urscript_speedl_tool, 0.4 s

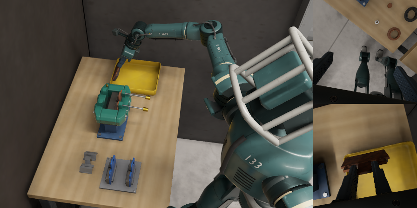R -121 1111 1214, -41 91 6, 13 -1 99, 26. L 52 917 291, 0 100 0, -28 0 96, 110. Base. Camera 1243, 3 75 66, 100 -4 0

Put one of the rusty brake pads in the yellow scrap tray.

speedl(in_tool([-0.014, -0.003, 0.033, 0.00, -0.01, 0.00]), a=5) # right
rq_move(205) # right
speedl(in_tool([0.000, 0.000, 0.000, 0.00, 0.00, 0.00]), a=5) # left
rq_move(0) # left
set_base([0.000, 0.000, 0.000])
